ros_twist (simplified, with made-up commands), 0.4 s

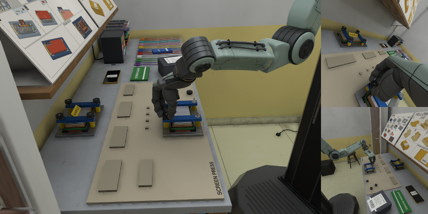R 612 -57 73, 2 -2 -100, 16 -99 2, 12, tips 10 41 147, 32 68 149, 7 74 150, -14 51 67. Base. Camera 853 602 504, -28 -82 -50, -94 34 -3

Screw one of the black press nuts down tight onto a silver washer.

twist: {linear: {x: 0.000, y: 0.000, z: 0.000}, angular: {x: 0.01, y: -0.01, z: -0.69}}
gripper: {position: 0.000}
thumb: {thumb_x: 0.007, thumb_y: 0.001, thumb_z: -0.001}
index: {index_x: -0.001, index_y: -0.005, index_z: -0.003}
middle: {middle_x: 0.000, middle_y: 0.005, middle_z: 0.005}
ring: {ring_x: 0.000, ring_y: 0.000, ring_z: 0.000}
cmd_vel: {linear: {x: -0.001, y: 0.000}, angular: {z: -0.001}}
